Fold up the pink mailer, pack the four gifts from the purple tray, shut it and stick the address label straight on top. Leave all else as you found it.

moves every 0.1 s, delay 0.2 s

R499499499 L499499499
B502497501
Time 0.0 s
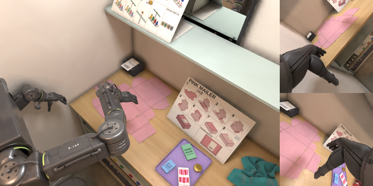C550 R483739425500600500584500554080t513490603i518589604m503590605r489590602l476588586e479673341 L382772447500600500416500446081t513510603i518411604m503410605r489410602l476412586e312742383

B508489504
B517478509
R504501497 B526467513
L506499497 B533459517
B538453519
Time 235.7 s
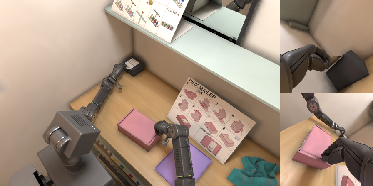C550 R526775404492599511440486579000t513534604i518542606m504541605r489543602l477544592e544759312 L476783542541545579473589463000t513463603i520453605m506454605r492466553l482467548e423775430

L481457474r500500498
L484463473r500500498l500499498
L490476480
Lr500499498l500499498
R501500499
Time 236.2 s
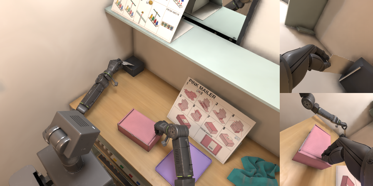C550 R526775403492599511440486579000t513534604i518542606m504541605r489543602l477544592e544759312 L469767534541545579473589463000t513463603i520453605m505454604r492466550l482467545e403778428

hold
hold
Lr500499499l500499499
hold
L500498498
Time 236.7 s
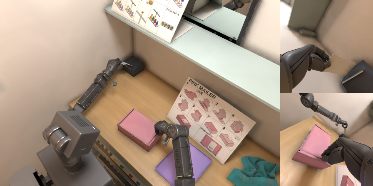C550 R526775404492599511440486579000t513534604i518542606m504541605r489543602l477544592e544759312 L469766533541545579473589464000t513463603i520453605m505454604r492465548l482466543e403778428

L501497497
hold
hold
hold
L509493471500499500500
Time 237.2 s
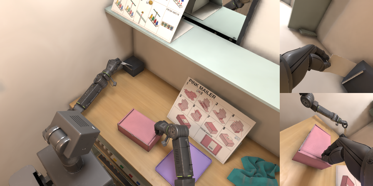C550 R526775403492599511440486579000t513534604i518542606m504541605r489543602l477544592e544759312 L469766532541545579473589464000t513463603i520453605m505454604r492465547l482465543e402778428

L518488444499498501500e482514482
L526484420498497501500e480519475
L528483414498497501500e487519474
L528485413498497501500e498520473
L528487415499497501500e508522472
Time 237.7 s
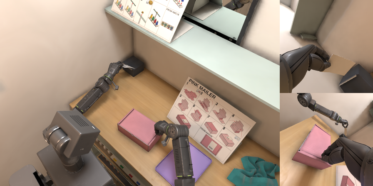C550 R526775403492599511440486579000t513534604i518542606m504541605r489543602l477544592e545759312 L474762515539546580473588462000t513463603i520453605m505454604r492465547l482465543e396783421

L528489416499498501500e515523470
L527491416499498500500e521523468
L528494414e526523463
L529496411499499500500e531523458
L531498406e536522450
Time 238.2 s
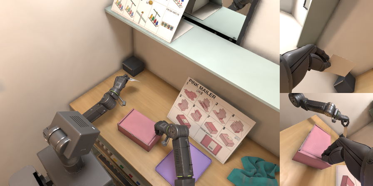C550 R526775403492599511440486579000t513534604i518542606m504541605r489543602l477544592e545759312 L486758477535549580473587459000t513463603i520453605m505454604r492465547l482465543e402792408

L533498401e536517454
L534498400500499500500e536512457
L532498403t499493497r499499499e536508458
L528498413e533505454
R499499501 L523498426500500500500e528503451
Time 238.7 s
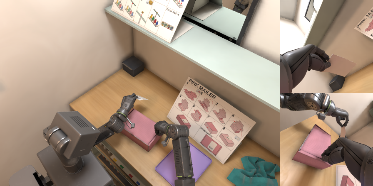C550 R526775403492599511440486579000t513534604i518542606m504541605r489543602l477544592e545759312 L498758441534549580474587458000t513463603i520453605m505454604r492465547l482465543e415799389

R500496510500501500500e502491509 L516500446
R501494519500502500500e503485515 L509505465
R501494519e502485515 L503519482
R500496513 L498532492
L493536492
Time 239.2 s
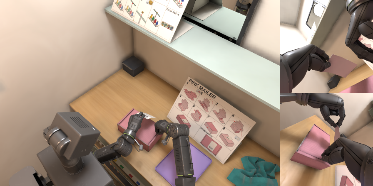C550 R527774407492599511441486580000t513534604i518542606m504541605r489543602l477544592e545756315 L505758416533549581474587458000t513463603i520453605m505454604r491464547l482465543e421800375

L489533487
L488530484
L488530485
L490530488
L492527491
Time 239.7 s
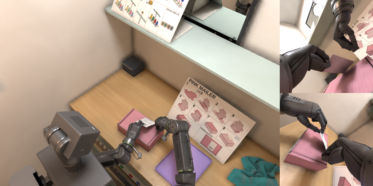C550 R527774409492599511442486580000t513534604i518542606m504541605r489543602l477544592e545755316 L502773411534549580474587458000t513463603i520453605m505454604r491464547l482465543e410801374

L494522494
L496515496
L498509498
hold
hold
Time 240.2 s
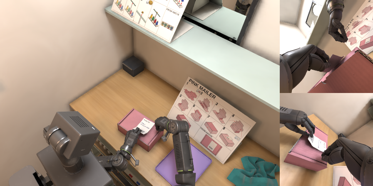C550 R527774409492599511442486580000t513534604i518542606m504541605r489543602l477544592e545755316 L500782409533549580474587458000t513463603i520453605m505454604r491464547l482465543e405800373

hold
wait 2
L499500500
L499500501
hold
hold
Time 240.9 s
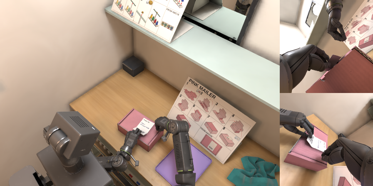C550 R527774409492599511442486580000t513534604i518542606m504541605r489543602l477544592e545755316 L500783409533549580474587458000t513463603i520453605m505454604r491464547l482465543e405800373

L499500500
hold
hold
L497496500500502500500
L496493501500505500500
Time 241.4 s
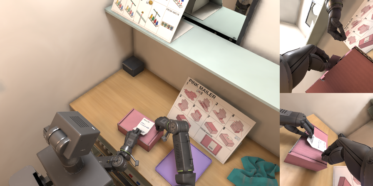C550 R527774409492599511442486580000t513534604i518542606m504541605r489543602l477544592e545755316 L500783409533549580474587458000t513463603i520453605m505454604r491464547l482465543e405800373

L494493502500507500500
L494496502500507500500
L495501501
L497504500
L499504500
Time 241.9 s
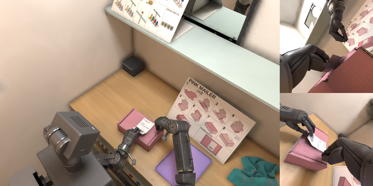C550 R527774409492599511442486580000t513534604i518542606m504541605r489543602l477544592e545755316 L498781410540549577470587460000t513463603i520453605m505454604r491464547l482465543e401800376

hold
hold
hold
R476502520e497492518
R456505538e488492537
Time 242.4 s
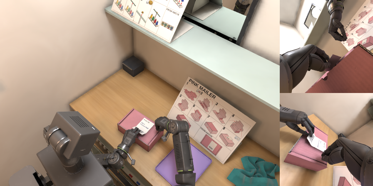C550 R527774409492599511442486580000t513534604i518542606m504541605r489543602l477544592e545755316 L498782410540549577470587460000t513463603i520453605m505454604r491464547l482465543e400800377

R446509546e482494544
R453513538 L499499501
R469520522 L499499500500501500500
R484525508501500500500 L500499499
R494527500
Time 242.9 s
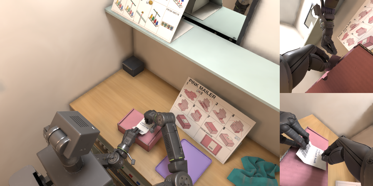C550 R510778424492599511442487580000t513534604i518542606m504541605r489543602l477544592e539753330 L498782410540549577470587460000t513463603i520453605m505454604r491464547l482465543e401800377

R498523499
R499515499
Rt501509497i499493497m500497498
Rt502515494i499489496m500495498
Rt502516493
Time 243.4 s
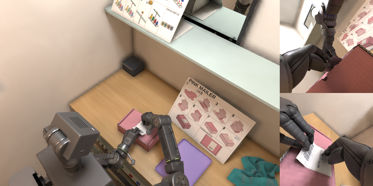C550 R509784423492599512442486580000t512537603i518543606m504542605r489543602l477544592e538757330 L499782409540549577470587460000t512464603i520454604m505454605r491464547l482465543e401800377

Rt502515494m500495498
hold
Lt500496499i500501500m500503499
Rt502511495m501497499 Lt499500500i499500500m500501500
Rt502510496i497492497m501498500 Lt500501500i500499500m500499500
Lt500502500i500498500m500498500
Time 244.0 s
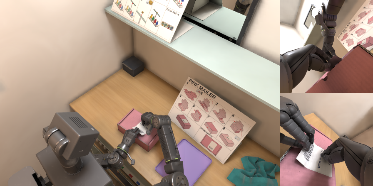C550 R509784424492599512441485580000t512540602i520541605m503540604r489543602l477544592e538757330 L499782410540549577470587460000t513464603i520454605m505454605r491464547l482465543e401800377

Rt502511495i497491496m500497499 Lt500502500i501497500m500497500
Lt500503500i500496500m500496500
Lt499504500
R500510500i498490496 Li500499500
Rt503512495 Lt499503499m500499500
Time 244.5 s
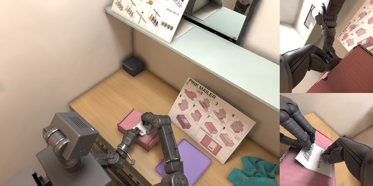C550 R509784424492599512442485580000t512540602i518542606m503540603r489543602l477544592e538757330 L498782409540549577470587460004t513468604i520451604m505450605r491464547l482465543e401800377

hold
L499500500
L497499498
L496498495t500499500
L494497493t499498500
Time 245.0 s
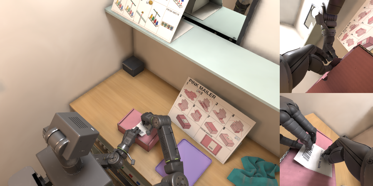C550 R509784424492599512442485580000t512540602i518542606m503540603r489543602l477544592e538757330 L498782409540549577470587460010t512472603i520450604m505449605r491464547l482465543e400800377

L493497492t499496499
L492497490
L484494494t499497499
L472491506t500502500i500499500m500499500r500500501l500501501
L464488522t500504501i500498500r500502505l501502505e465491519
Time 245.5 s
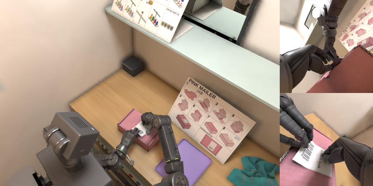C550 R509784424492599512442485580000t511541602i517542606m503540603r489543602l477544592e538757330 L496781407540549577470587460007t512469603i520450604m505449605r491464547l482465543e398800375

L463485536r500501504l500501503e464489529
R498505498 L470484550i500498501m500499500r500502506l501501505e470487537
R496495495 L476483561e476485542
R490490487 L484482573t501501501r500501504l501501503e483483549
R482488477 L490481582e489480555
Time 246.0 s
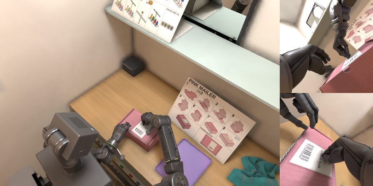C550 R509784423492599512442485580000t511541602i517542606m503540604r489543602l477544592e538757329 L483776419541550577469587460012t512473604i520448605m505448605r491466552l482467547e385795387

R478493471t503510495i499490496m501497499 L494482572l500500501e495481548
R480504473 L497487547500499499500l500500501e499487531
R486513481t503511495 L498493521
R493517489t503512494m500496498
R497515495i499489495
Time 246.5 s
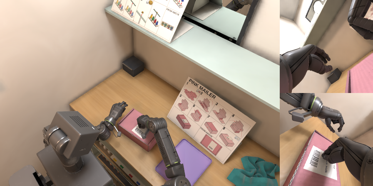C550 R502783415492599512442486580000t511539603i517543606m504541605r489543602l477544592e540759323 L480770446541550577470587460014t513474605i520447605m505447605r491466555l482467550e382789404

R499511497
hold
hold
hold
hold
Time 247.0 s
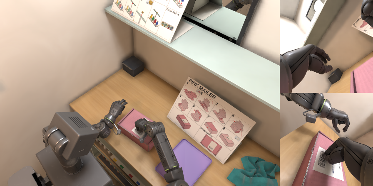C550 R500785414491599513442485580000t511539602i515543605m503540604r489543602l477544592e540760322 L480769447540549577470587460014t513474605i520447605m505447605r491466555l482467550e382789404

hold
hold
L501500500
L502501500
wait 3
R501497499t504512495i501489496m501497499
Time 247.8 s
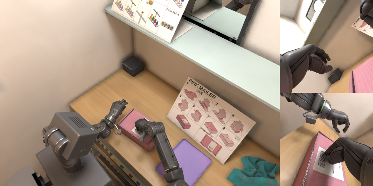C550 R500785414491599513442485580000t511539602i515543605m503540604r489543602l477544592e540760322 L480770447540549577470587460014t513474605i520447605m505447605r491466555l482467550e382789404

R502483498t503504498i502496498m500504500r500506501l498506501
R507467493t502487502i502509501m499517503r500513501l499513501
R514452484t501475502i501520500m499527503r500521500l498520501
R527444469t501474502i501520500m499520501l500516500
R536444460i501515499m501512499r500509499e528462466
R532458466r500506499l501506499e523466470
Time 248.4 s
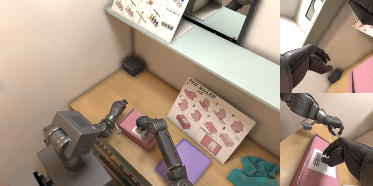C550 R505772410492599512442486580027t512520605i517559606m502562607r489561603l475561593e544754320 L481770447540550577470587460014t513474605i520447605m505447605r491466555l482467550e382789404

Rl501504499e514476482
Ri500501500
Rr500501500
R499499499
hold
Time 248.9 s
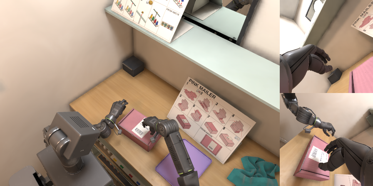C550 R513761401492599511442486580040t512513604i518565605m503566606r489566602l477568592e550746312 L481770447540549577470587460014t513474605i520447605m505447605r491466555l482467550e382789404

hold
R507497493t500495501i500506500m500505500r500505500l500505500 L495495509t500505500i500495500m500495501
R515495487t500489501i500511500m500511500r500511500l500508500 L491491519t500511500i500489500m500489501
R521493482t500486500i500514500m500514500r500514500l500511498 L487487528t500516500i500484500m500484500
R522493480 L486486530t500514500i500486500m500486500
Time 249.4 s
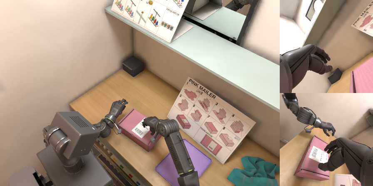C550 R514761400492599511442486580049t512508605i518570606m503570606r489571602l477573592e551745310 L480769450540549577470587460022t513478605i520443605m505443606r491466555l482467550e381788405

R522492479l500505498e507491477 L486485530e486480521
R522492479e507486476 L486485530
R522492479e507484475 L486485531
R522492479e504491478 L485486531
R522492479e503493479 L485486531
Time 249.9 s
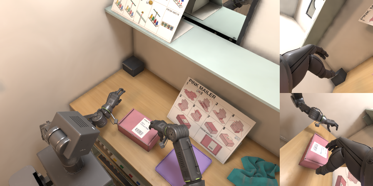C550 R524758391492599512442486580069t512498604i518580605m503580606r489581602l477581590e553741300 L474763463541550577470587460049t513491605i520430605m505430606r491466555l482467550e375779414

R521492481e502495481 L486486528
R515495486e501497488 L490490520
R508497492
hold
hold
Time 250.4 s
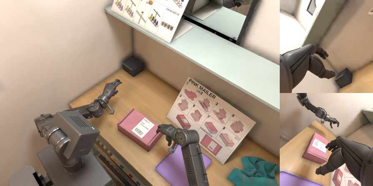C550 R531755385492599512442486580070t512498604i518580605m503580606r489581602l477581589e554740293 L470759473541550577470587460049t513492605i520430605m505429606r491466555l482467550e371772418

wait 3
L499499498
R500499498
hold
hold
R500500499
hold
hold
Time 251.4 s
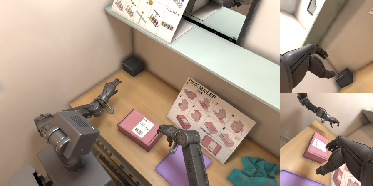C550 R531755384492599511442486580070t512498604i518580605m503580606r489581602l477581589e554739293 L470758473540549577470587460049t513492605i520430605m505429606r491466555l482467550e371772418

L499499499
hold
hold
hold
hold
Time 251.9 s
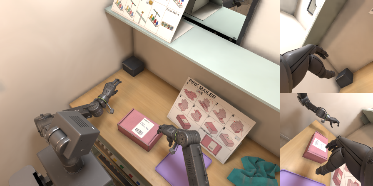C550 R532755384492599511442486580070t512498604i518580605m503580606r489581602l477581589e554740293 L469758473540549577470587460049t513492605i520430605m505429606r491466555l482467550e371772418

hold
hold
hold
hold
hold
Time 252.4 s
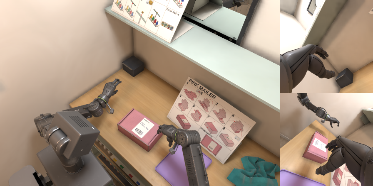C550 R532755384492599511442486580070t512498604i518580605m503580606r489581602l477581589e554740293 L469758473540549577470587460049t513492605i520430605m505429606r491466555l482467550e371772418

done
